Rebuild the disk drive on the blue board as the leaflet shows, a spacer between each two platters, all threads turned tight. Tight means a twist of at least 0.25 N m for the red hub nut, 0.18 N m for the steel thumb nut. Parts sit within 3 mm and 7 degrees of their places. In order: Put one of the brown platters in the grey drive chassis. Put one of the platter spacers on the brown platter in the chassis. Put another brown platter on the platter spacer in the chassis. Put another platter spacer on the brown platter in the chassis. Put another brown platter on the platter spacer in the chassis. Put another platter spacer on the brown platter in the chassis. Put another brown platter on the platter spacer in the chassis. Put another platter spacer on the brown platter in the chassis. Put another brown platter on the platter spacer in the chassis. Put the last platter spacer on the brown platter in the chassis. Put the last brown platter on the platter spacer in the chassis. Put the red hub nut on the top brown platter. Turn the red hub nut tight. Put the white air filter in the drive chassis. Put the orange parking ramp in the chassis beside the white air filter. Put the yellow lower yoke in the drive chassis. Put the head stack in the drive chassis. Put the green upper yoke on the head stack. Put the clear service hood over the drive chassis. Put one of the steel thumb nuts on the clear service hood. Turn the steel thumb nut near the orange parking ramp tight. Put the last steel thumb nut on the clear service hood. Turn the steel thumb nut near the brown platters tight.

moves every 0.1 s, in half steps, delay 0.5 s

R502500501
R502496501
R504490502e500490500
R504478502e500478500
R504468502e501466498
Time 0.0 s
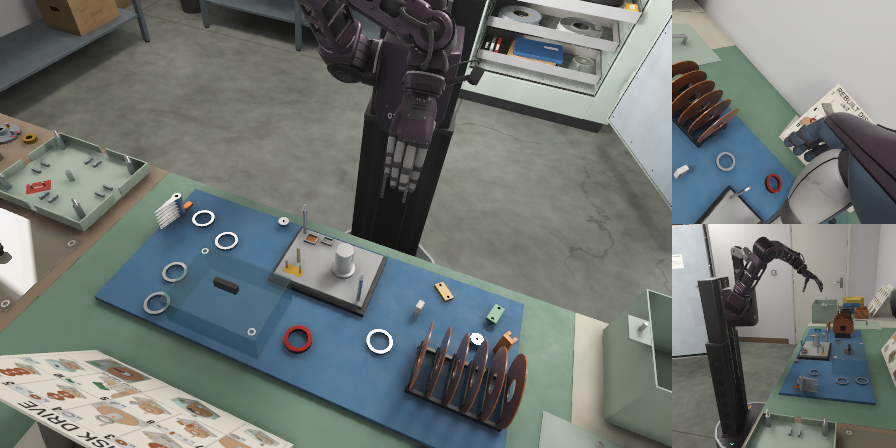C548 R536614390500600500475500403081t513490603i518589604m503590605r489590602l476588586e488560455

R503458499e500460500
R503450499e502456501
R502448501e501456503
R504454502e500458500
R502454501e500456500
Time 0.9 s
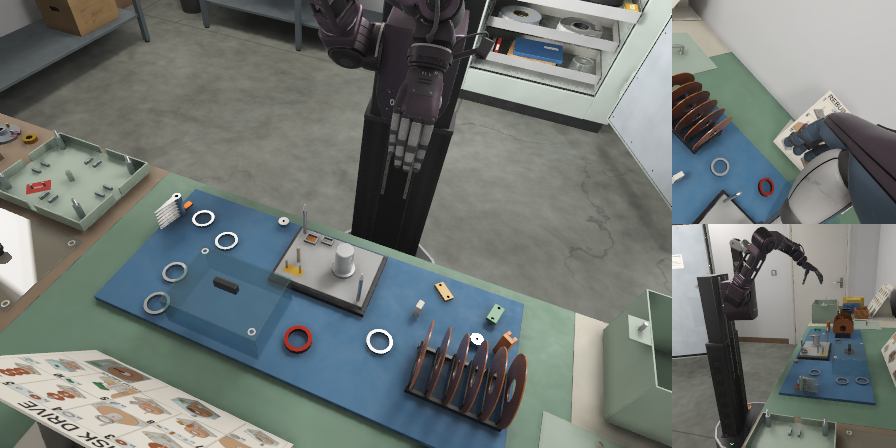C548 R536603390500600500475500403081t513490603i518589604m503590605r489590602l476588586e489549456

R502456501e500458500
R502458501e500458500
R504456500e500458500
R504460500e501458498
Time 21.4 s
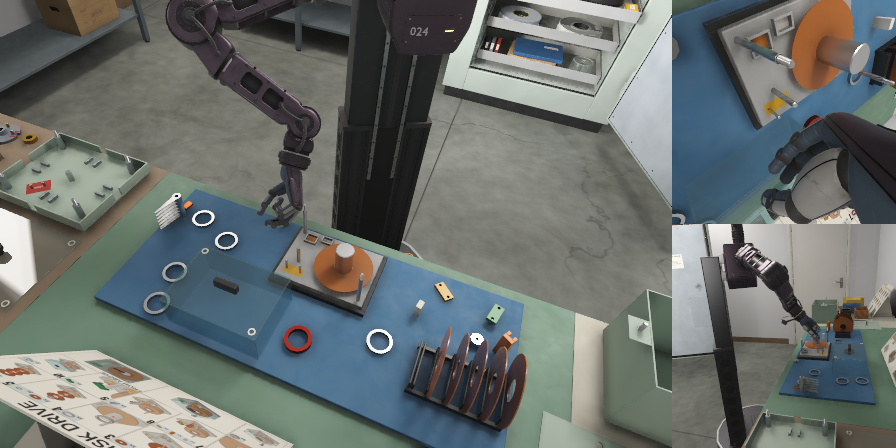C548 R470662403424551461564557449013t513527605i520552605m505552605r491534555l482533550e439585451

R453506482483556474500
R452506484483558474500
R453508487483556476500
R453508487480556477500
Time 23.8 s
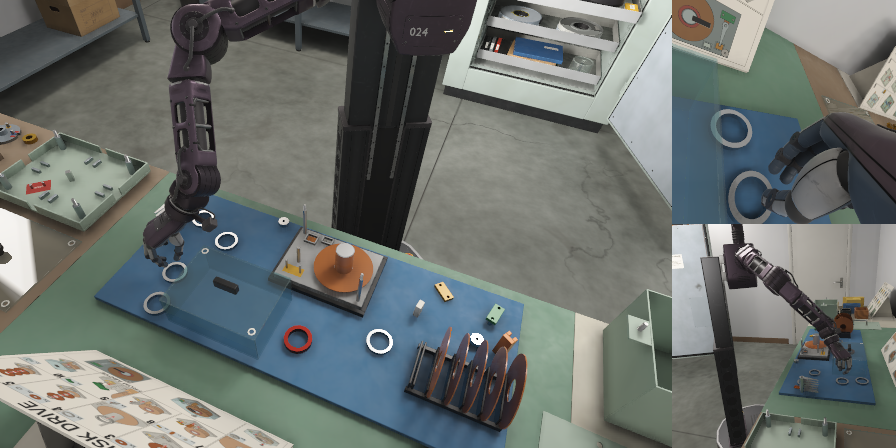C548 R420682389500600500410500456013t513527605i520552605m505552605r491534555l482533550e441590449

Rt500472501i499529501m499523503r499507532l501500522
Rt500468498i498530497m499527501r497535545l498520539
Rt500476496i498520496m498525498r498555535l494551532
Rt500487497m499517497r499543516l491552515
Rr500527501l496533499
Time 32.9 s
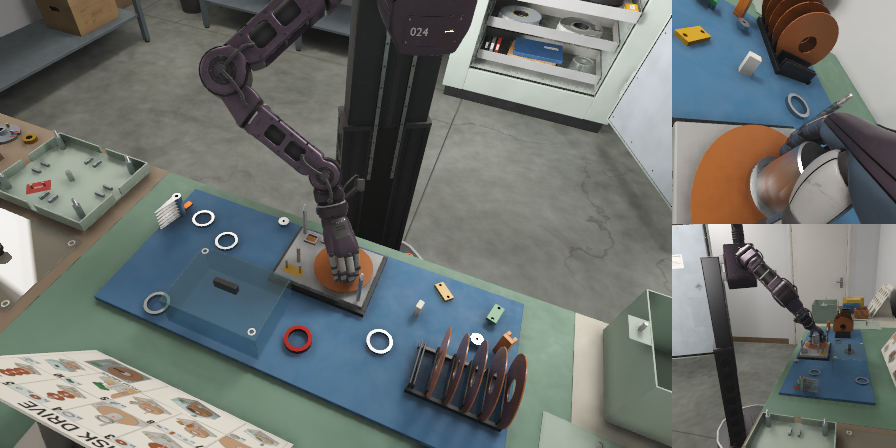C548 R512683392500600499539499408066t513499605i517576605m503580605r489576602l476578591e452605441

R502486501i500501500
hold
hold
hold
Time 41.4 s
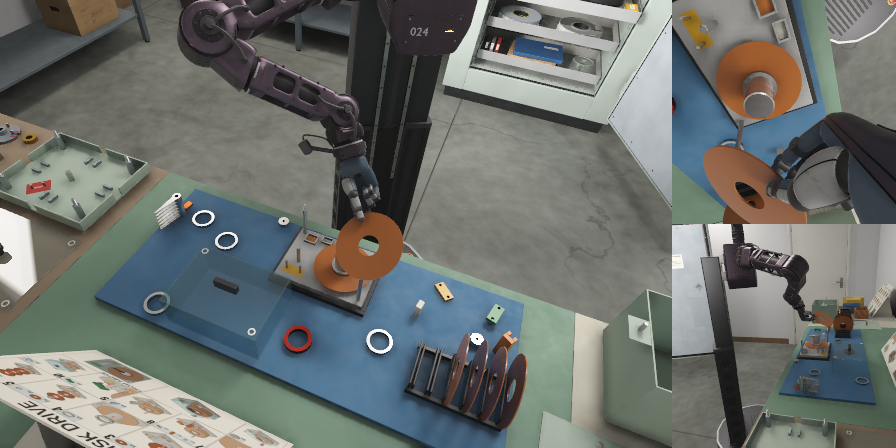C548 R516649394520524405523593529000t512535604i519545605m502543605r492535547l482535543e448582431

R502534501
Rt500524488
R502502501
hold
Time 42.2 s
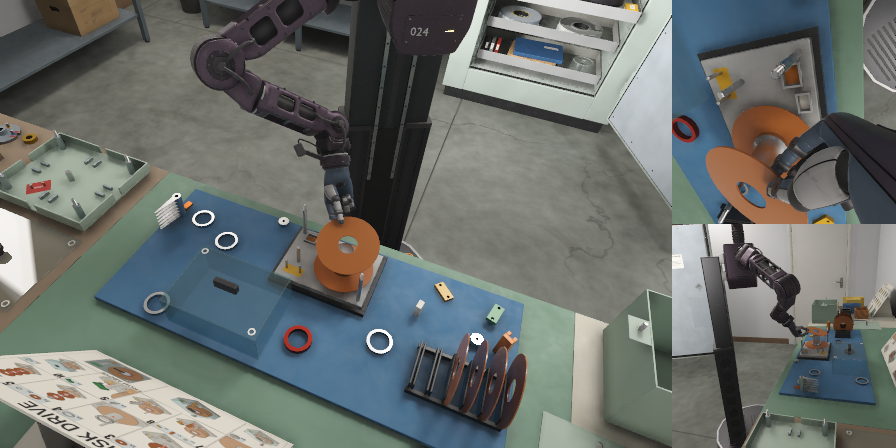C548 R508665405524512404497599512000t512535604i519545605m502543605r491536547l481535543e449598438

R500510500500500504500
R502512501
R502514501
Rt499524488m502488493
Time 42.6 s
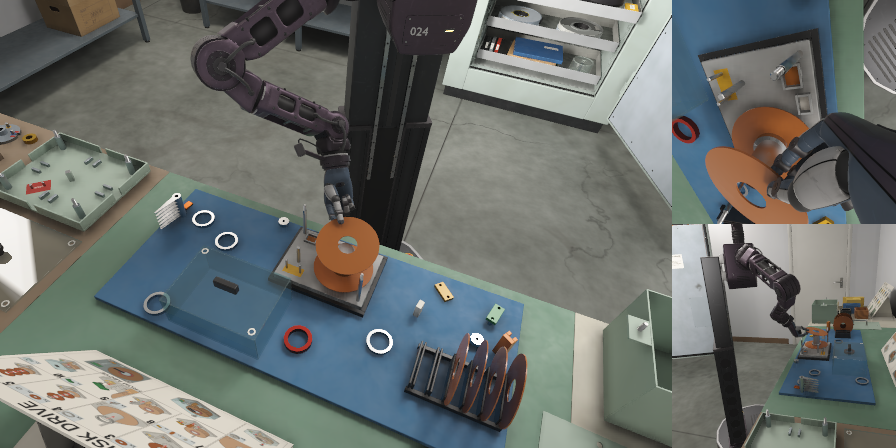C548 R508666405524513404495599512000t512535604i519545605m502543605r491536547l481535543e450598438

R501502503
R500500504
R500500504m501490494
R501502507496500498500
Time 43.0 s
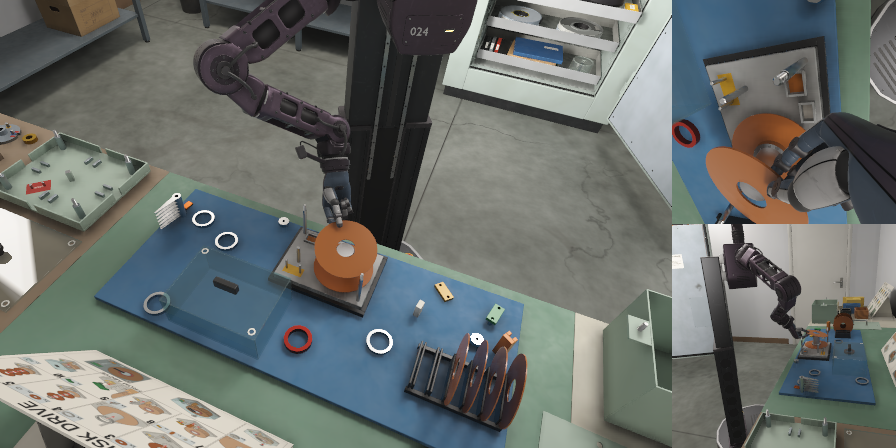C548 R508668405524514404490599512000t512535604i519545605m502543605r491536547l481535543e451599437

R500506509490500498500m500491495e499514515
R501518507478500494500m498492496e503532526
R499526506470500493500e507542532
R499518506478500494500e507532523
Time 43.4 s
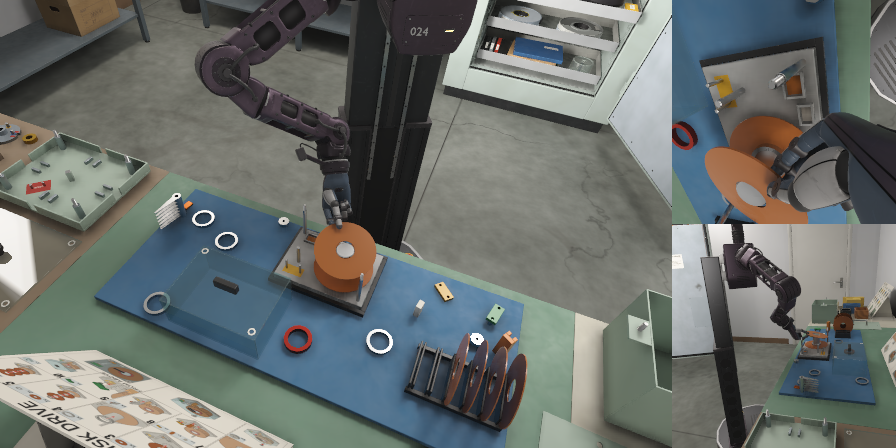C548 R508669405524514404490599512000t512535604i519545605m504543605r491536547l481535543e451600437

R502506505m498489495
hold
Rt502523489m499488494
Rt502518492i499492497m500490495
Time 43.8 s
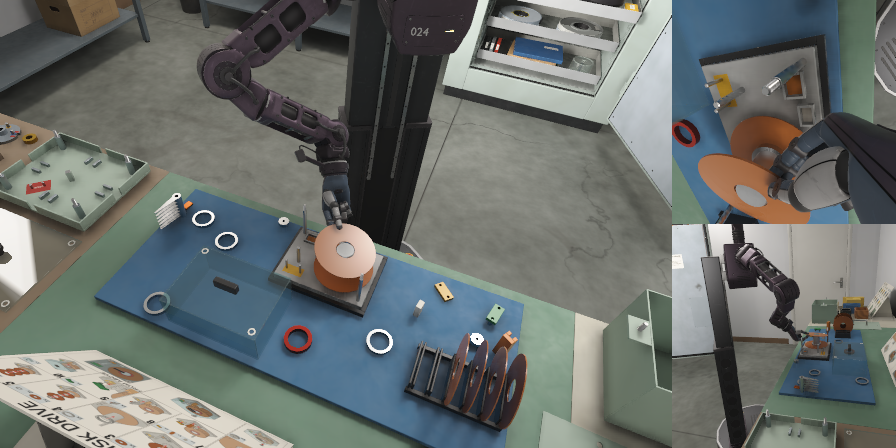C548 R507671405524507403492600505000t511535604i519544605m507545605r491536547l481535543e452603440

Rt501506498i500497499m500497499
R500502504t500499500i500501500m500501500
R501504503503498499500t500497500i500503500m500504500
R501506503504498500500t500496500i500505500m500505500
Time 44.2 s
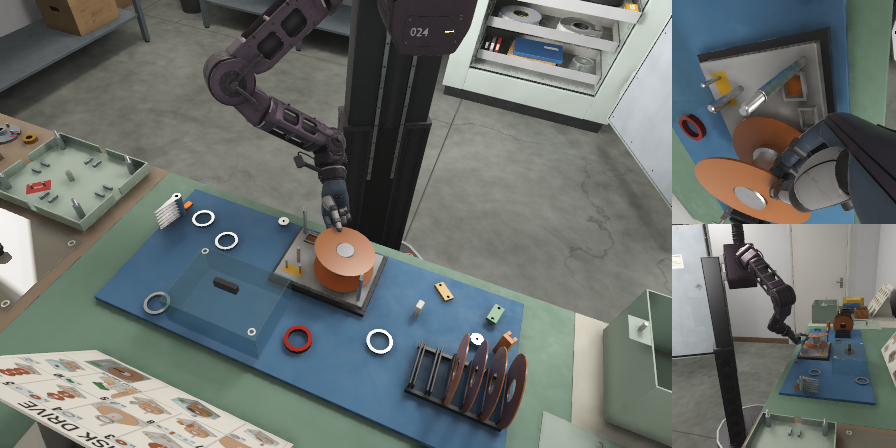C548 R507673406524497403494600495000t509536604i518544605m504546606r491536547l481535543e453607443

R501512503512498499500t502493499i500508500m501506499r500500501l501498502
R502520501521496499500t502494500i501507500m501504500r500498505l500499502
R503524499525494499500t502496500i501504500m501501500r500499504l500499505
R501522498522494500500r501498504l500499504
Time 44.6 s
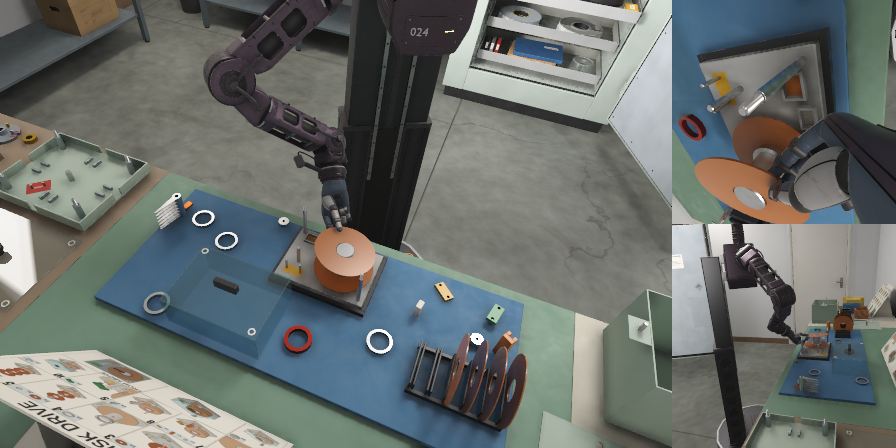C548 R507673406524497403494600495000t510534604i519545605m504546606r491536547l481535543e453607443

R500514500513496500500t501500500i500498500r501499503l500500503
Rr500499503
Rl501500501
Rr500500502l501499502
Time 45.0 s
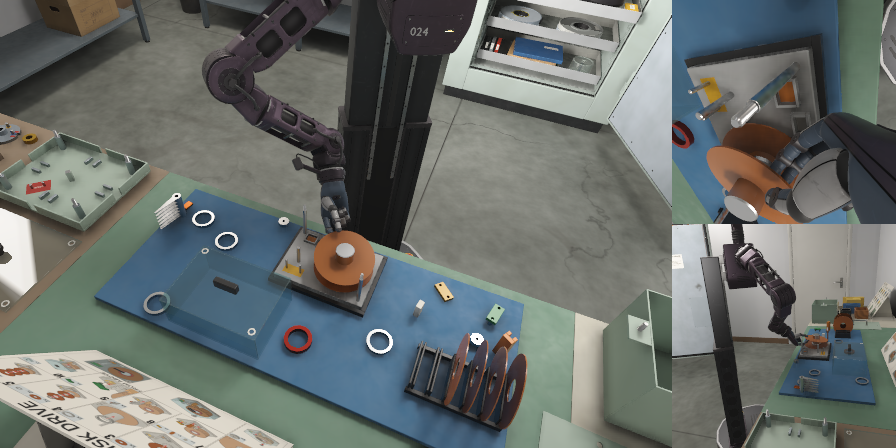C548 R507676407526505404495600504012t511528604i519552605m505552605r491535549l482534545e452606442

Rl501500501
Rm500501499l500500501
R503500499
R502500496
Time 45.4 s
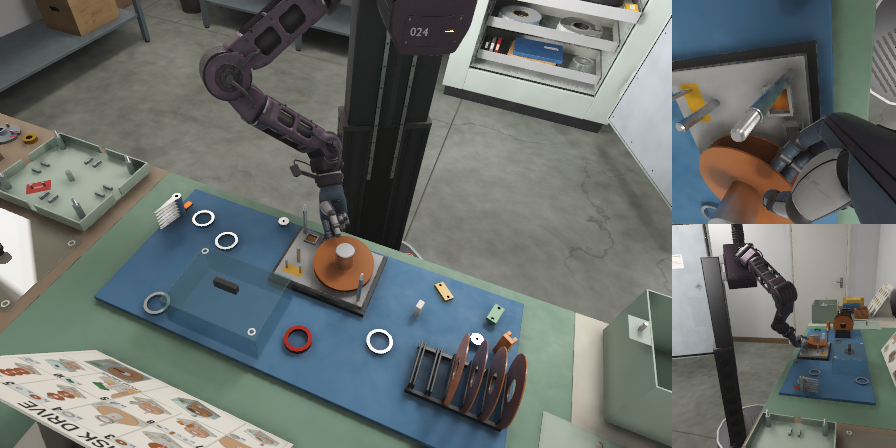C548 R507680406529515405496599514012t512527604i519552605m505551605r492533554l481533549e451604441

hold
Rm500502501
hold
Rm501502501
R498500508m501502501
R493498528
R492480536500500500500
R495448529m500499500
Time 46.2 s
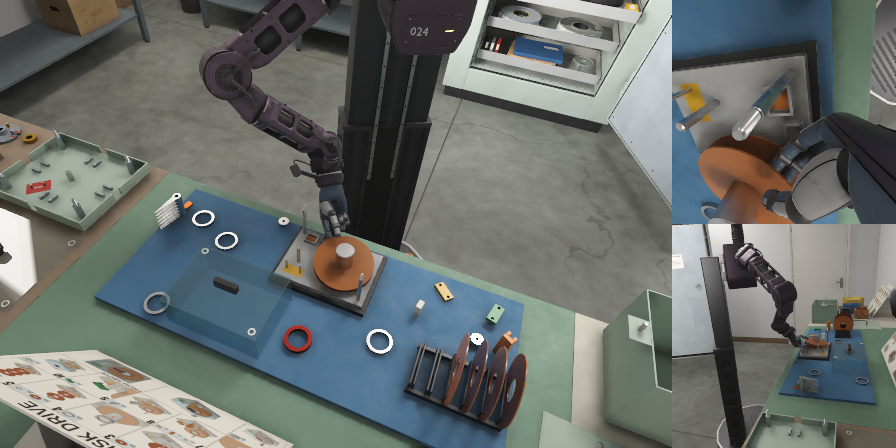C548 R507680406529515405496599514012t512527604i519552605m505551605r492533556l482533550e451604441

R497422516501502498500
R497412507500508496500
R492424503501516489500
R488444501501524483500
R486466502503530479500
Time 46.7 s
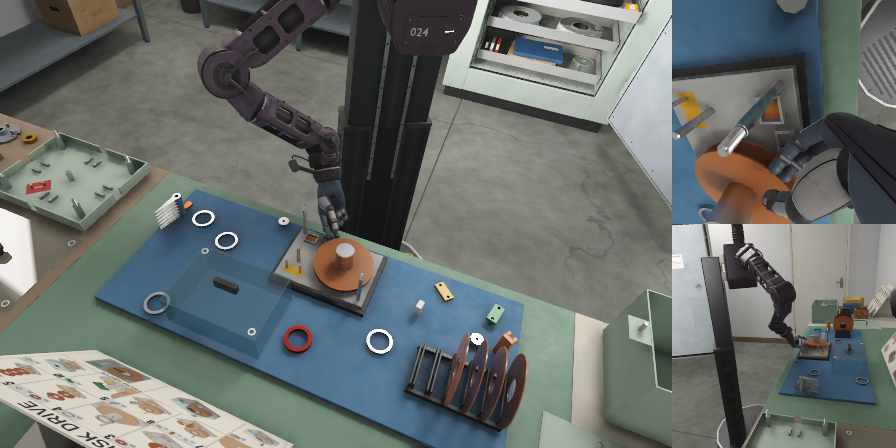C548 R506678410529515405496599514013t512527604i519552605m506553606r492533556l482533550e450603443

R486478502502534477500
R482486500503540475500
R479490499505546471500
R476494500506548469500
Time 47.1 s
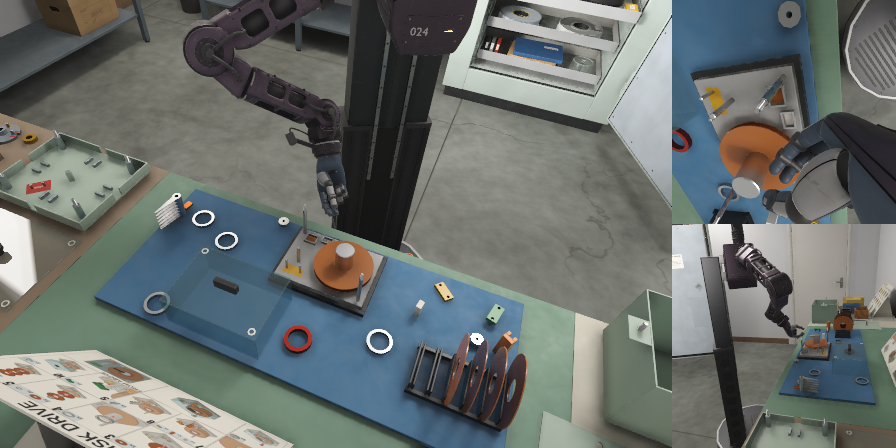C548 R505664413525515404499599515013t512527604i519552605m506552605r492533556l482533550e443594447

R476496500505550467500e495490502
R474498499506554465500e496488498
R472500498506554463500
R473502496506554465500
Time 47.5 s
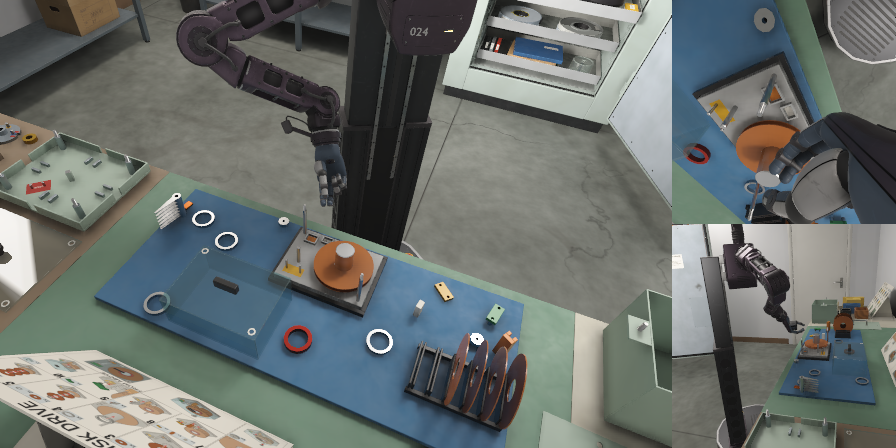C548 R500657413506515401517597516012t512527604i519552605m506552605r492533556l482533550e441592450

R473504496507554466500
R473504496504554464500
R471506495499554464500
R470506497494554466500
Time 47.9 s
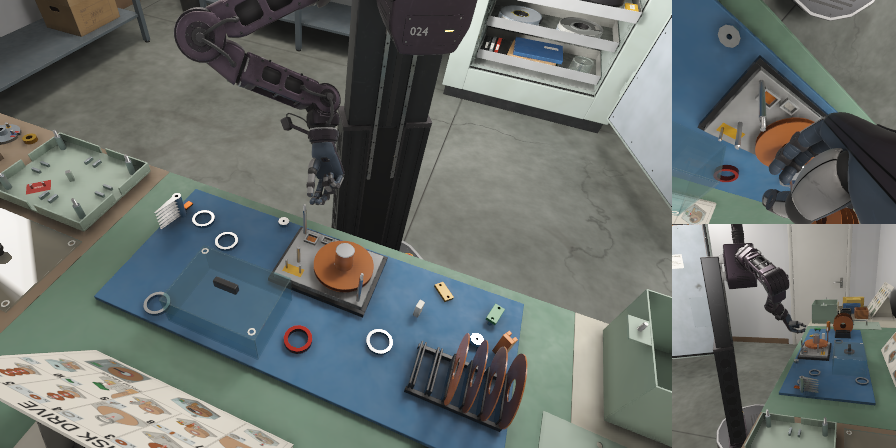C548 R493656413472522407546588507012t512527604i519552605m506552605r492533556l482533550e441590450

R471506495494556466500
R471506495494556466500
R469506494494556466500
R469506496494554466500
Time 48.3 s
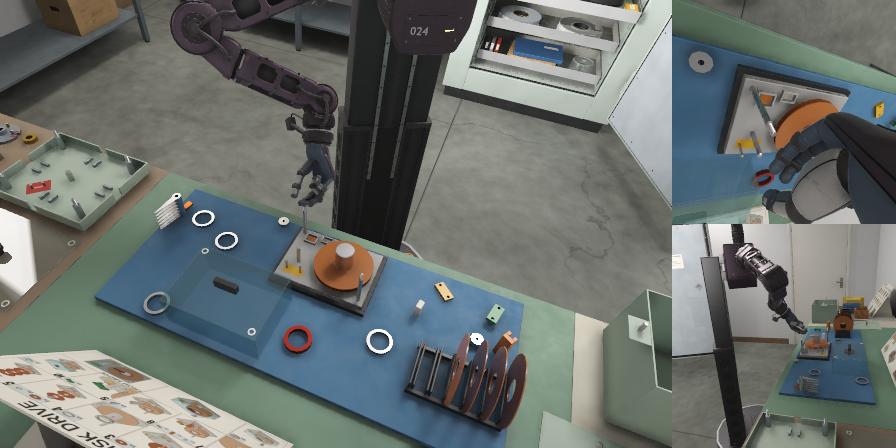C548 R486657413446537424567574488012t512527604i519552605m506552605r492533556l482533550e439588451

R469506496493554468500
R467506495493554468500
R467504495494556466500
R467504495494554466500
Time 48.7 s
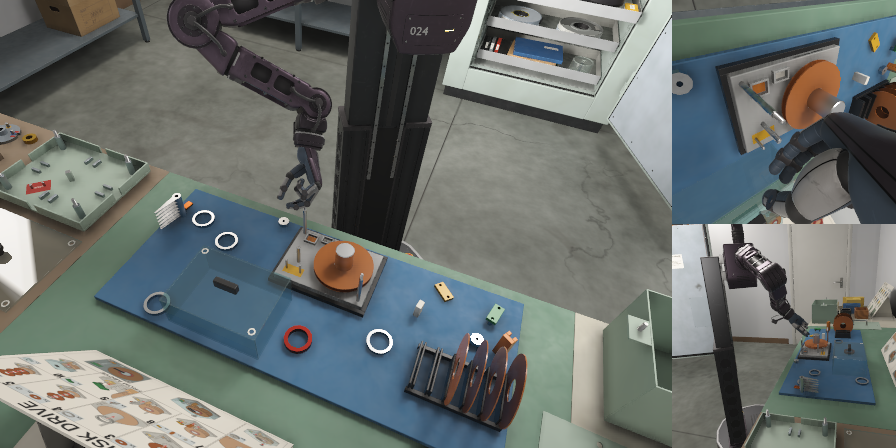C548 R479659413431550447572555458012t512527604i519552605m506552605r492533556l482533550e438586453

R467504495492554465500
R465506494491554467500
R464506496489556468500
R466506497487556472500
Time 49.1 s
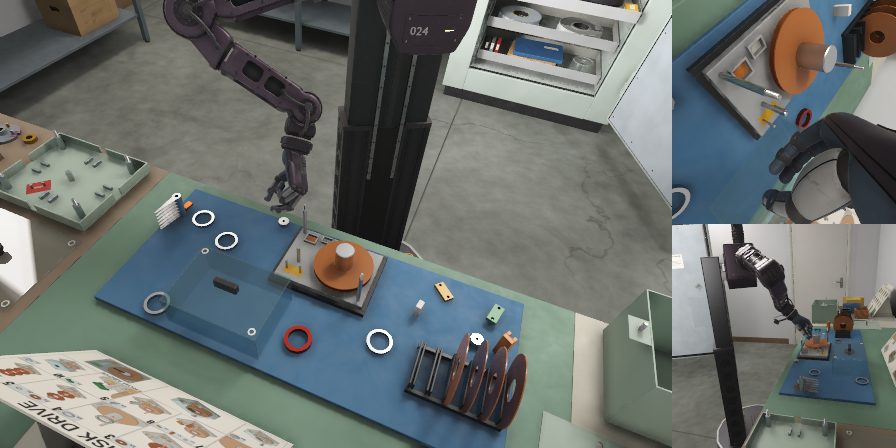C548 R472661413429565473560536429012t512527604i519552605m506552605r492533556l482533550e437583455

R465508499484556473500
R465508499483556474500
R465508499482556474500
R465510499482556472500
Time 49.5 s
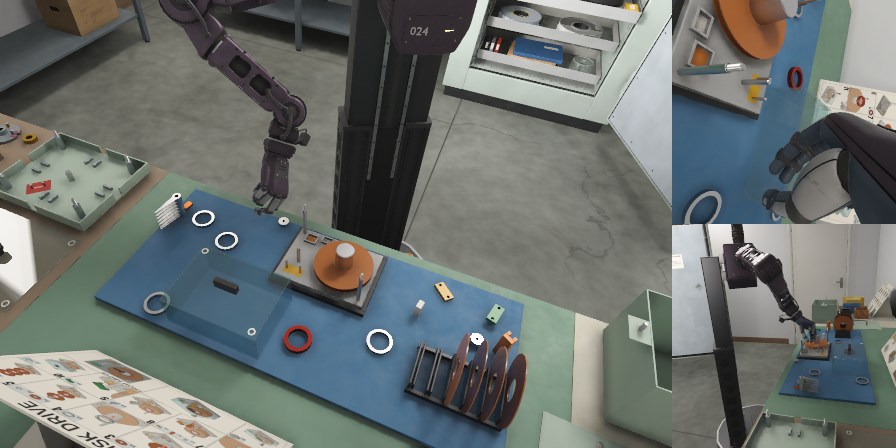C548 R465663412441581495535520409012t512527604i519552605m506552605r492533556l482533550e435578457

R465512499484554473500
R465514499485552475500
R469514501486548478500
R475514501487542481500
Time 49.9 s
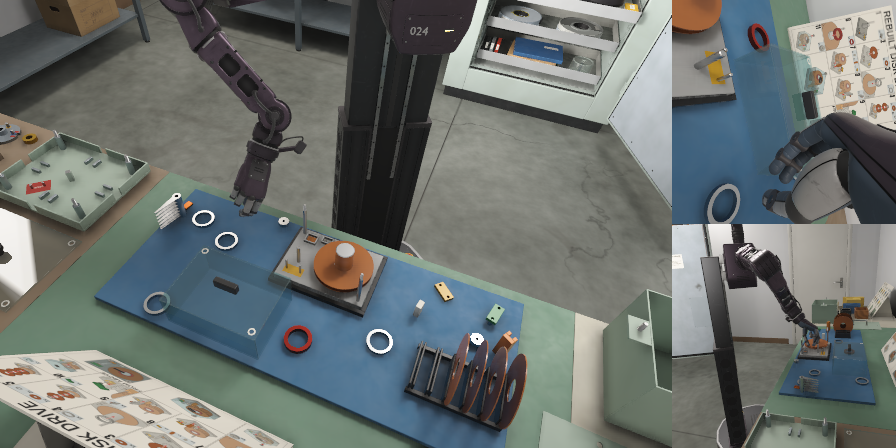C548 R458665412459591507499507400012t512527604i519552605m506552605r492533556l482533550e435575459

R478516500488538483500
R479522501490534484500
R482534500491528487500
R488546501494520490500
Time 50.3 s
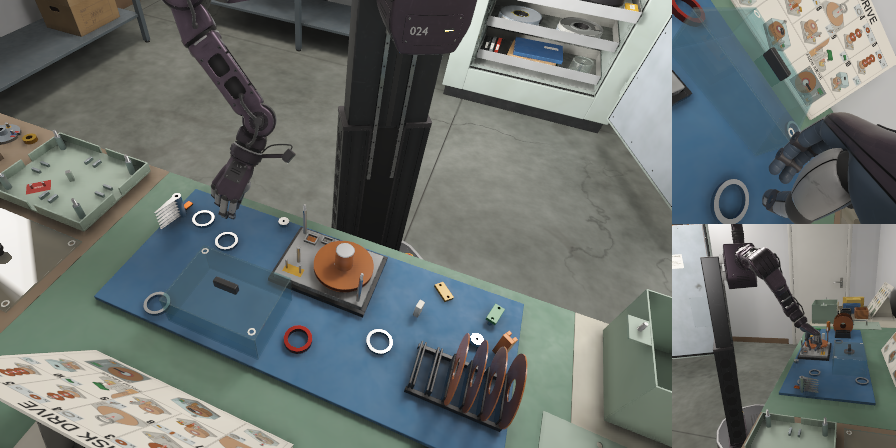C548 R451668412481598507461499408012t512527604i519552605m506552605r492533556l482533550e434574460

R496552500
R502540501500504500500
R504522502
R503504499500500500500
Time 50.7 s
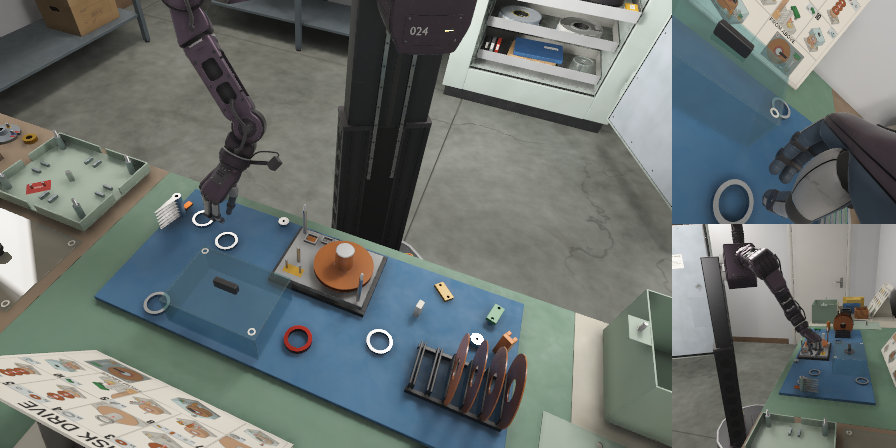C548 R446671412495600502437499423012t512527604i519552605m506552605r492533556l482533550e434575460

hold
hold
Rt500499501i501502501
Rt500491502i501511503m500506501r500499504l500499501
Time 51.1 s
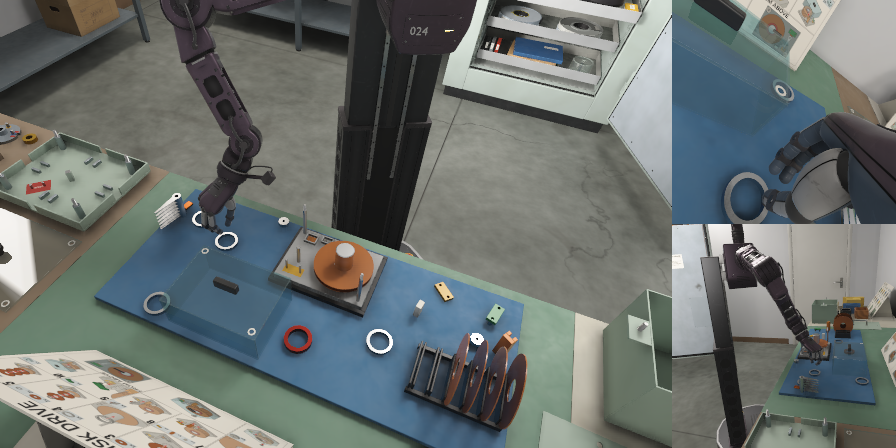C548 R444681412500600500430500429012t512527604i519552605m506552605r492533556l482533550e436581458

Rt500478502i500524502m499518502r499502522l501498512
Rt500469499i499529499m498525502r498524543l499509532
Rt501471497i497526496m498526500r497548542l495537539
R502500501m498522498r499550524l493555523
Rr500536504l495543505
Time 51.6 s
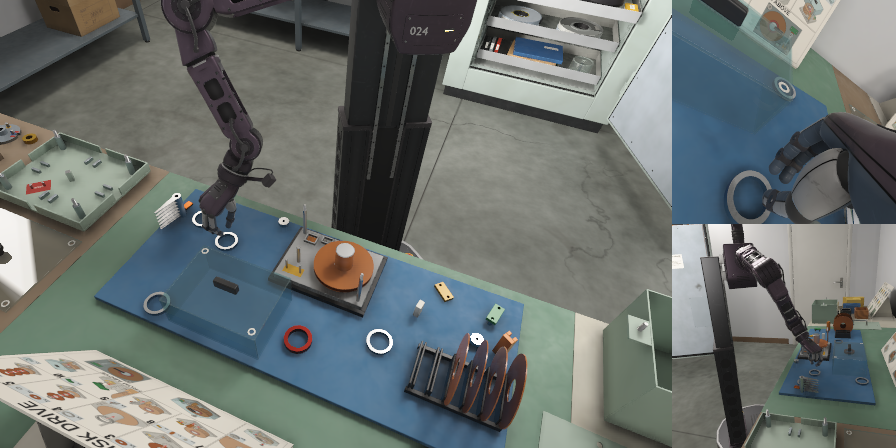C548 R444682412500600500430500429013t512527604i519552605m506552605r492533556l482533550e436582457

Rl499521495
Ri500501500m500502499r500508499l500508496
hold
Rl500503498
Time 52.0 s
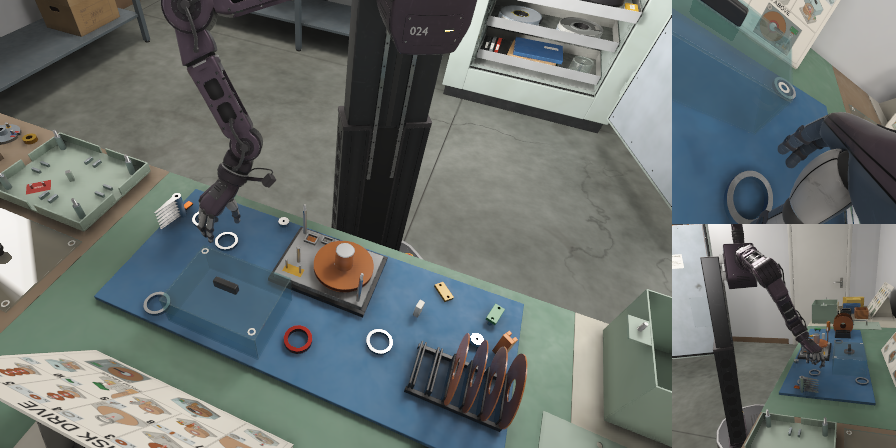C548 R444682412500600500430500429060t512503606i520578607m505572608r490542590l483534573e436582457

hold
hold
hold
Rl500499501
